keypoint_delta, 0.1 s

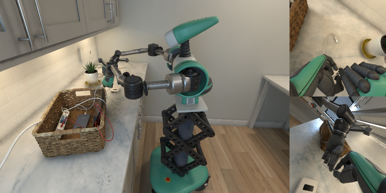R -275 461 1148, -21 93 -29, -29 -34 -90, 0, tips 15 40 124, 16 55 126, 6 45 63, -10 42 56, -22 42 51. L -260 484 1144, 13 53 84, 61 -71 36, 10, tips 17 -29 107, 18 -64 108, 6 -43 74, -10 -40 66, -22 -39 59. Base. Camera 1494, 0 47 88, 100 -1 0

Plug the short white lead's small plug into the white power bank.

R500500500t502520492i504480491m500500500r499500501l501499501 L489512497523474506524477514t501500500i500500500m500500500r500500500l500500500 B500500500
